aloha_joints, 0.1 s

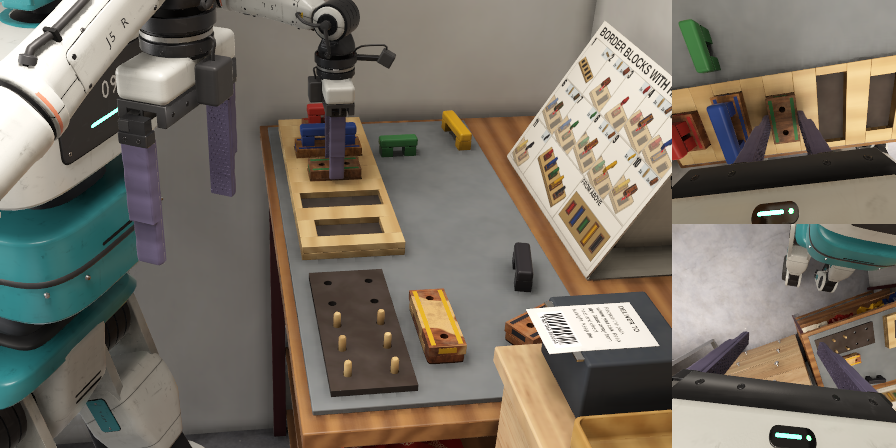R joints 110 40 -67 112 121 -115 82, 334 -164 1154, 0 0 -100, 0 100 0, 128. L joints 96 119 -104 122 -97 84 33, 220 521 872, 1 0 -100, 48 -88 0, 49. Torso joints 357. Base. Camera 735 -833 1591, -31 81 -50, 93 36 2
[1.680, 2.072, -1.815, 2.132, -1.697, 1.469, 0.571, 0.39, 1.928, 0.699, -1.176, 1.954, 2.105, -2.011, 1.434, 1.00, 0.357, 0.000, 0.000, 0.000]

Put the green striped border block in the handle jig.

[1.675, 2.071, -1.826, 2.129, -1.703, 1.454, 0.571, 0.31, 1.928, 0.698, -1.176, 1.954, 2.105, -2.011, 1.434, 1.00, 0.357, 0.000, 0.000, 0.000]
